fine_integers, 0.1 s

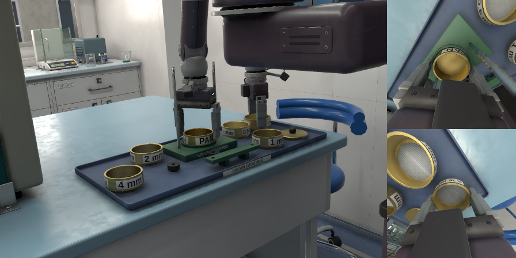R 502 -263 34, -1 0 -100, 86 -50 -1, 83. L 476 -7 54, 1 0 -100, -87 -50 0, 94. Base. Camera -346 617 351, 77 -57 -27, -61 -79 -6
50155,-26266,3434,-27158,-15626,145,8260,47613,-665,5383,-27197,15708,-104,9400,0,0,0

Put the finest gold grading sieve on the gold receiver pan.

50348,-26113,6871,-27179,-15637,111,7200,46810,-698,8362,-27194,15705,-141,9400,13,-11,-3
